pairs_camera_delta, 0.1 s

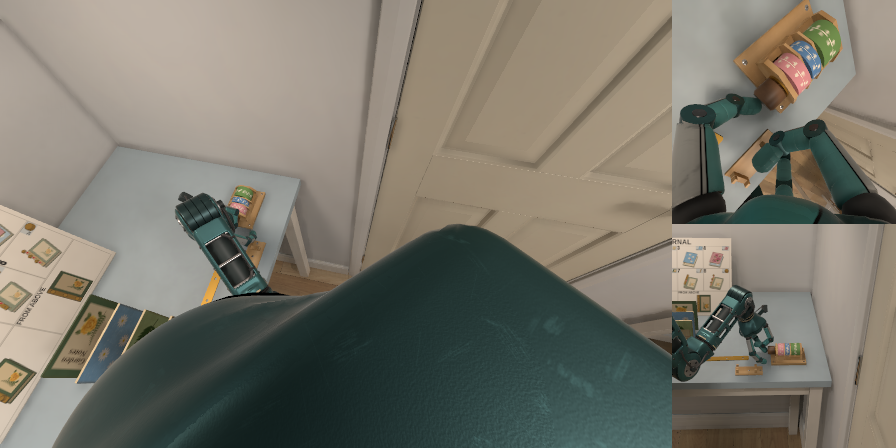R -248 -1 771, 27 -2 96, 92 -29 -27, 48, tips 0 -38 146, -19 -11 99, -34 19 153. Base. Camera 728, 0 -46 -89

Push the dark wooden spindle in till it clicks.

position x=+2 y=-9 z=+5 rotation rx=+0.1 ry=+0.2 rz=+0.1 thumb thumb_x=+0 thumb_y=+1 thumb_z=-1 index index_x=+0 index_y=+0 index_z=+0 middle middle_x=-1 middle_y=+0 middle_z=+0 | base forward=+0 left=+0 turn_left=+0.1
